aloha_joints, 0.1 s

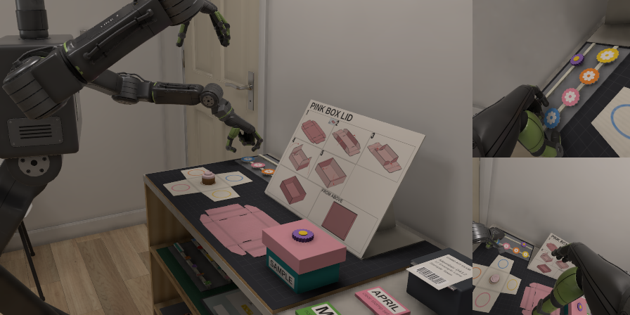R joints 121 7 -77 91 -96 103 -97, 423 63 1245, 0 0 -100, 100 0 0, 96, tips 15 -12 123, 21 106 124, 4 106 125, -13 107 122, -28 104 102. L joints 54 46 -59 83 47 -57 32, 601 281 857, 0 0 -100, -100 7 0, 33, tips 15 -14 109, 15 -80 110, 6 -44 74, -10 -40 66, -21 -39 60. Torso joints 433. Base. Camera 168 -1205 1362, 25 91 -32, 96 -26 0
[0.939, 0.801, -1.033, 1.454, 0.818, -1.003, 0.563, 0.34, 0.015, -0.014, 0.109, 0.015, -0.080, 0.110, 0.006, -0.044, 0.074, -0.010, -0.040, 0.066, -0.021, -0.039, 0.060, 2.116, 0.116, -1.342, 1.591, -1.670, 1.789, -1.689, 1.00, 0.015, -0.012, 0.123, 0.021, 0.106, 0.124, 0.004, 0.106, 0.125, -0.013, 0.107, 0.122, -0.028, 0.104, 0.102, 0.433, 0.000, 0.000, 0.000]

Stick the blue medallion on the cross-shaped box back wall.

[0.951, 0.770, -1.046, 1.319, 0.875, -0.913, 0.434, 0.34, 0.015, -0.014, 0.108, 0.015, -0.079, 0.109, 0.006, -0.044, 0.074, -0.010, -0.040, 0.066, -0.021, -0.039, 0.060, 2.116, 0.116, -1.341, 1.592, -1.670, 1.790, -1.688, 1.00, 0.015, -0.012, 0.123, 0.021, 0.106, 0.124, 0.004, 0.106, 0.125, -0.013, 0.107, 0.122, -0.028, 0.104, 0.102, 0.433, 0.000, 0.000, 0.000]
